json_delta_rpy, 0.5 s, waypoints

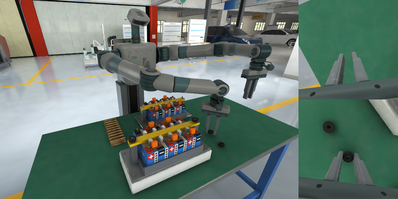R 691 137 28, 0 0 -100, -83 -56 0, 29. L 699 423 178, 0 0 -100, -27 -96 0, 21. Base. Camera 1095 -490 538, -79 45 -42, 50 86 -2

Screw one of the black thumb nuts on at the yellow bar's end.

{"right": {"position": {"x": -80.0, "y": -67.0, "z": 84.2}, "rotation": {"roll": 0.3, "pitch": 0.0, "yaw": 32.0}, "grip": 0.00}, "left": {"position": {"x": -0.2, "y": -0.1, "z": 0.1}, "rotation": {"roll": 0.1, "pitch": 0.0, "yaw": 0.0}}, "base": {"forward": 0.0, "left": -0.1, "turn_left": 0.0}}
